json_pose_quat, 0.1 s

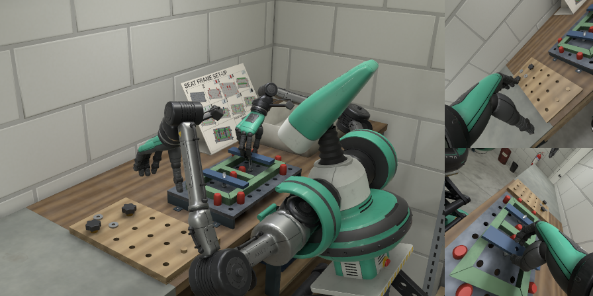R 469 -162 114, 1 4 -100, 1 100 4, 26, tips 15 26 124, 24 67 125, 7 67 125, -10 42 56, -22 41 51. L 359 382 270, 0 0 -100, -97 24 0, 96, tips 15 12 123, 21 -106 124, 4 -106 125, -13 -107 122, -28 -104 102. Base. Camera -371 1155 804, 54 -74 -40, -81 -59 1
{"right": {"position": [0.469, -0.162, 0.114], "rotation": [0.005, 0.006, 1.000, 0.020], "gripper": 0.026, "thumb": [0.015, 0.026, 0.124], "index": [0.024, 0.067, 0.125], "middle": [0.007, 0.067, 0.125], "ring": [-0.010, 0.042, 0.056], "little": [-0.022, 0.041, 0.051]}, "left": {"position": [0.359, 0.382, 0.270], "rotation": [0.000, 0.616, -0.788, 0.002], "gripper": 0.096, "thumb": [0.015, 0.012, 0.123], "index": [0.021, -0.106, 0.124], "middle": [0.004, -0.106, 0.125], "ring": [-0.013, -0.107, 0.122], "little": [-0.028, -0.104, 0.102]}, "base": [0.000, 0.000, 0.000]}

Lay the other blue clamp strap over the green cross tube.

{"right": {"position": [0.470, -0.162, 0.110], "gripper": 0.011, "thumb": [0.018, 0.054, 0.114], "index": [0.022, 0.052, 0.120], "middle": [0.005, 0.053, 0.119], "ring": [-0.011, 0.042, 0.056], "little": [-0.021, 0.041, 0.051]}}
